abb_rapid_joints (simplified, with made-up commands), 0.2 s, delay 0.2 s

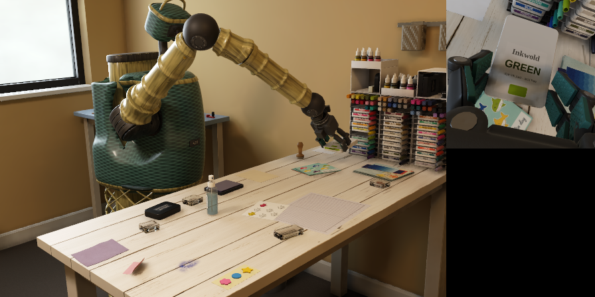R joints 132 6 45 100 4 -20 -64, 706 248 94, 8 67 -74, 99 -11 0, 83. Torso joints 413. Base. Camera 1525 -1451 542, -61 75 -24, 78 62 -3
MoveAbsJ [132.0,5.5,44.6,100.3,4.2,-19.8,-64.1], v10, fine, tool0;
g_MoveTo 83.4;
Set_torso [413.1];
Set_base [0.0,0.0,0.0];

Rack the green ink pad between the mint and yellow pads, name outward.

MoveAbsJ [129.1,1.3,48.4,97.6,7.6,-14.6,-64.5], v200, fine, tool0;
g_MoveTo 71.5;
Set_torso [411.4];
